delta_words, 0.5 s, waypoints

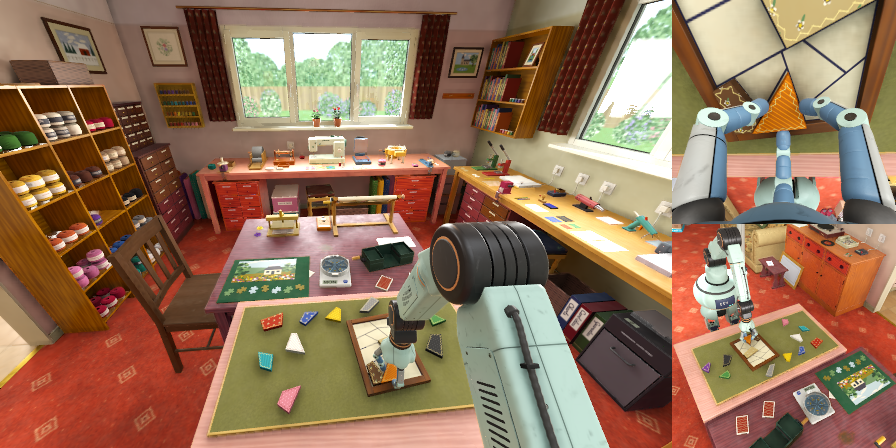R 171 752 423, -1 100 1, 89 1 -45, 39, tips 0 -28 147, 24 14 147, -24 13 147. Base. Head -6 30. Camera 794, 0 50 87, 100 0 0

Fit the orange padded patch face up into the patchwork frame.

R right 0 open 7t500496500i504502500m496502500
